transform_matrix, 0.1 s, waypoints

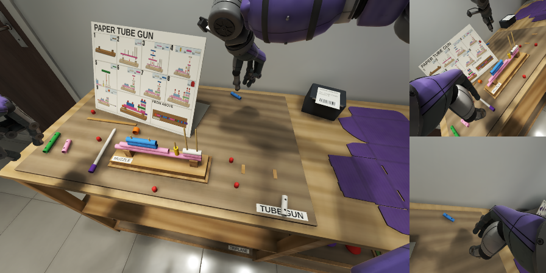R 585 -253 158, -1 0 -100, 39 -92 -1, 27, tips 15 26 125, 24 68 125, 6 68 126, -10 40 66. L 440 256 192, 0 1 -100, -71 71 1, 11, tips 15 -28 125, 15 -66 126, 7 -43 74, -10 -40 66. Base. Head -15 49. Camera 179 -20 428, 63 -17 -75, -26 -97 0
right matrix: 0.919 0.395 -0.013 0.585 0.395 -0.919 0.000 -0.253 -0.012 -0.005 -1.000 0.158; gripper: 0.027; thumb: 0.015 0.026 0.125; index: 0.024 0.068 0.125; middle: 0.006 0.068 0.126; ring: -0.010 0.040 0.066
left matrix: -0.707 -0.708 -0.002 0.440 -0.707 0.707 0.006 0.256 -0.003 0.005 -1.000 0.192; gripper: 0.011; thumb: 0.015 -0.028 0.125; index: 0.015 -0.066 0.126; middle: 0.007 -0.043 0.074; ring: -0.010 -0.040 0.066
base: 0.000 0.000 0.000
head: -0.263 0.855

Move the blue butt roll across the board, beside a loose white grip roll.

right matrix: 0.898 0.439 -0.001 0.674 0.439 -0.898 -0.005 -0.308 -0.003 0.004 -1.000 0.138; thumb: 0.015 0.025 0.125; index: 0.024 0.067 0.125; middle: 0.006 0.067 0.126
left matrix: -0.716 -0.698 0.002 0.439 -0.698 0.716 0.002 0.256 -0.002 0.000 -1.000 0.192; gripper: 0.012; thumb: 0.015 -0.027 0.125
head: -0.246 0.843
